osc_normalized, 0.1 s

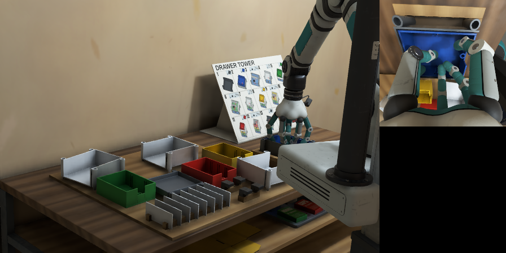R 642 -117 875, 4 -2 -100, -88 48 -4, 14, tips 0 -29 147, 48 -18 148, 6 4 145, -7 5 146, -47 -17 147. Base. Camera -932 890 1447, 89 -37 -28, -37 -93 5

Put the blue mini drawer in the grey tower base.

[0.000, 0.000, 0.000, 0.000, 0.000, 0.000, 0.53, 0.000, 0.000, 0.000, -0.024, 0.016, -0.003, 0.041, 0.058, 0.007, -0.042, 0.056, 0.008, 0.021, 0.012, -0.003, 0.000, 0.000, 0.000]
